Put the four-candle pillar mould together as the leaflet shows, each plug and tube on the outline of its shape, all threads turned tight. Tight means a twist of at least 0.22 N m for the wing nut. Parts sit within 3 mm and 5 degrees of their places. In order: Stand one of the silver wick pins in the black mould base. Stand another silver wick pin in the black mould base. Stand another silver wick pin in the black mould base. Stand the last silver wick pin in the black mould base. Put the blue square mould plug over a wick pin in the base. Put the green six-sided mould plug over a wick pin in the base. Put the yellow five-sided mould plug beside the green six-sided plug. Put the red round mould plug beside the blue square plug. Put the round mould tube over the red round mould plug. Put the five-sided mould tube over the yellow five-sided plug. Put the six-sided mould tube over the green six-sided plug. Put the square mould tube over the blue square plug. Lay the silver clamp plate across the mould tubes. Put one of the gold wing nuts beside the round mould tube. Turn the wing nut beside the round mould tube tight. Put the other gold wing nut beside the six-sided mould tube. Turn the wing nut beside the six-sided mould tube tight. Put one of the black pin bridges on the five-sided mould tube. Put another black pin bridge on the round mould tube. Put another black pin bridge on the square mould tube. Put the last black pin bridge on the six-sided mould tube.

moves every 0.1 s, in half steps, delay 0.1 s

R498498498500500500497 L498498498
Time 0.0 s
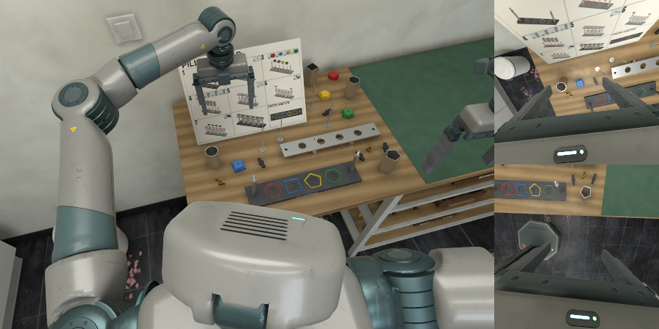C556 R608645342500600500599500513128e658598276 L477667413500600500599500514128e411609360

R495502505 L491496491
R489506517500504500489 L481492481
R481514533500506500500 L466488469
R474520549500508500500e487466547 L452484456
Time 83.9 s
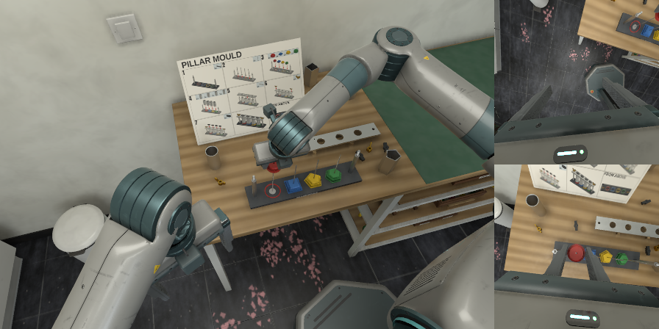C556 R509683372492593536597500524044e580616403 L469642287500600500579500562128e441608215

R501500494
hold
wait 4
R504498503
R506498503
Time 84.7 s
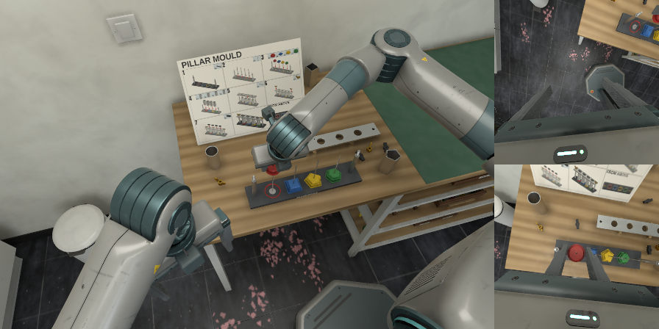C556 R509683371492593536597500524044e579616402 L469642287500600500579500562128e441608215

hold
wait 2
R502498498
hold
R502504498502500502500
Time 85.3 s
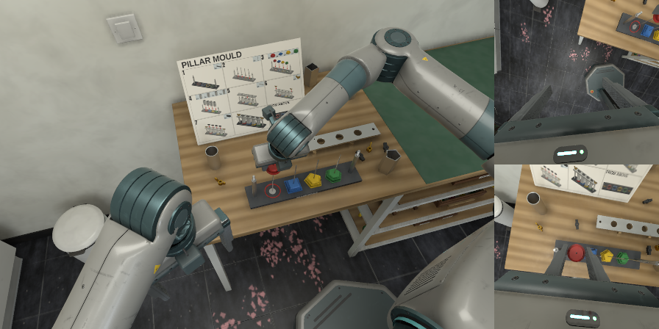C556 R509683371492593536597500524044e579616402 L469642287500600500579500562128e441608215

R504516499
R504540499
R504564499
R502586498
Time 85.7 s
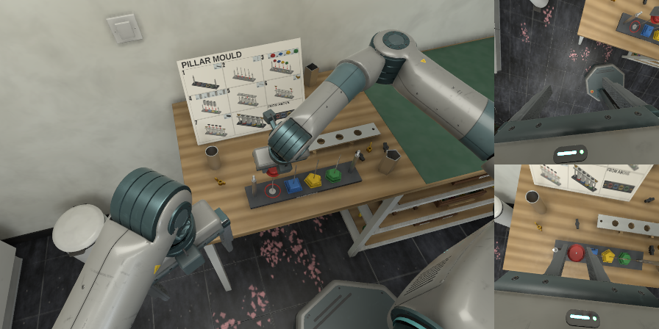C556 R509689371491593536597500524044e579620403 L470642287500600500579500562128e441608215

R502596498
R502600498
R504598499
R504586499500498502500
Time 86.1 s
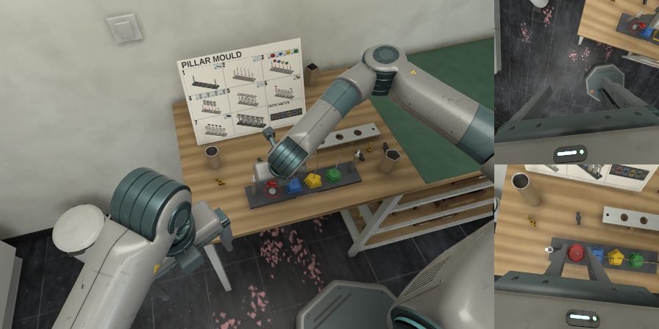C556 R509705371491593536597500524044e578630402 L469642287500600500579500562128e441608215

R504570499
R502552498
R502536500
R502522498
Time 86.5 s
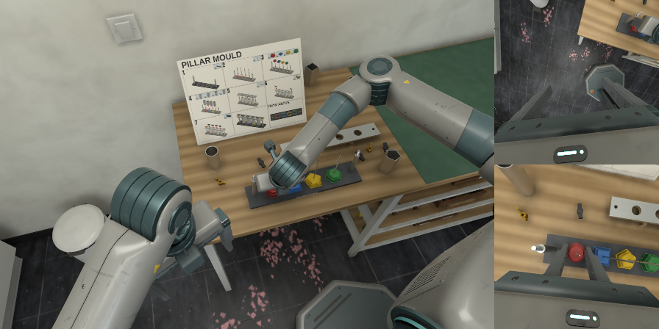C556 R509714371490593536597501525044e578635402 L470642287500600500579500562128e441608215

hold
hold
hold
R502500498500500500515
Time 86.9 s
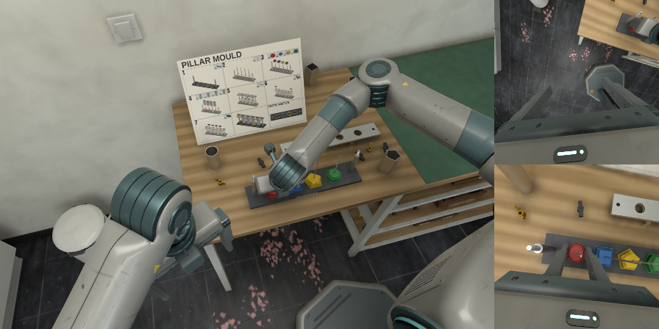C556 R509717371490593536597501525044e578637402 L470642287500600500579500562128e441608215

hold
hold
hold
R504490501
R504476501
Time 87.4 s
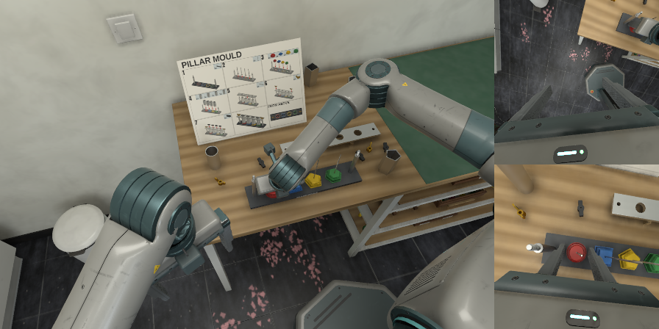C556 R509717371490593536597501525059e578637402 L469642287500600500579500562128e441608215

R502448500
R502414500
R502384500
R502362500
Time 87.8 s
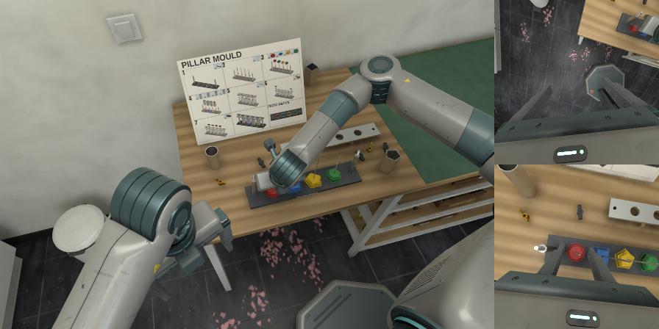C556 R509708371490593536597501525059e578630403 L469642287500600500579500562128e441608215

R495354503
R484354510498496498500
R458380526496490497503
R422424545492480497500
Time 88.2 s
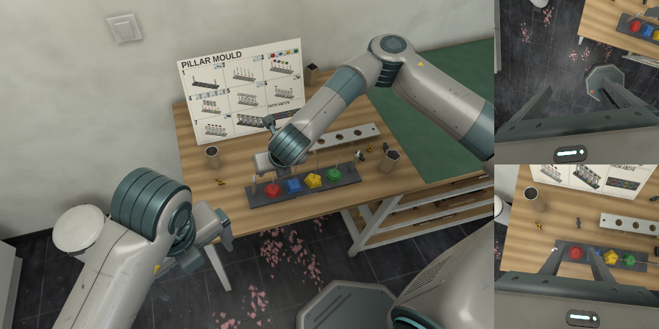C556 R508687372490593536597501525059e579619403 L470642287500600500579500562128e441608215

R395472563490474497500
R380508571488470496500
R375528574488470496500
R373538574488468496500
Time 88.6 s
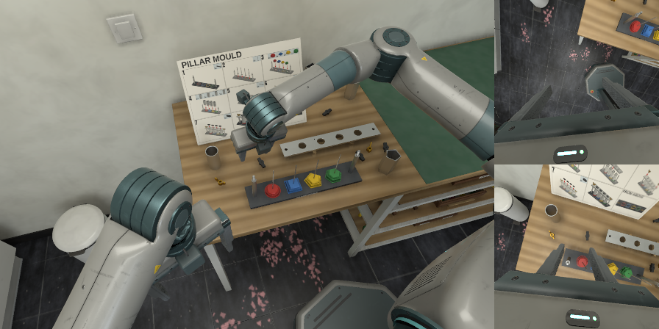C556 R490679381488595528592500539062e574616398 L469642287500600500579500562128e441608215

R380540573490470498503
R389542566492472499500
R404544560494474499500
R422548549496480499500
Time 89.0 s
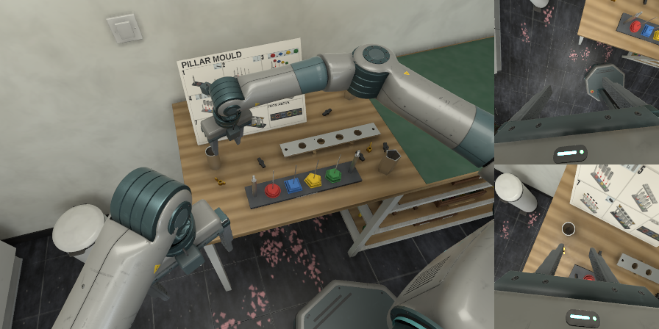C556 R472685392488597520585500552065e565621392 L469642287500600500579500562128e441608215

R444548536498484500500
R464542523500490500500
R482530513
R493516507
